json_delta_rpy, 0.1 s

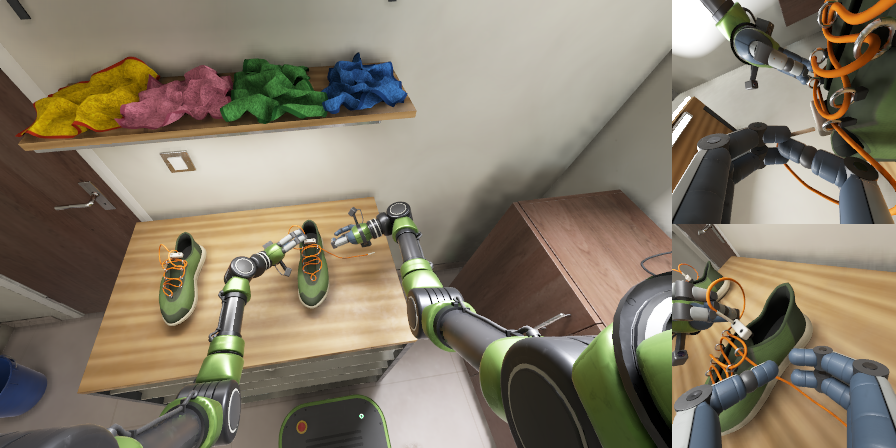R 633 -84 989, 35 69 -64, 67 -66 -35, 10, tips 0 -14 130, 12 13 131, -12 13 130. L 636 11 1036, 46 -88 13, 44 9 -90, 0, tips 0 3 127, 12 -3 130, -12 -1 129. Base. Camera 108 -11 1785, 59 -9 -80, -15 -99 0

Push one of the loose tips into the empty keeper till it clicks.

{"left": {"position": {"x": 0.1, "y": 0.4, "z": -1.8}}}
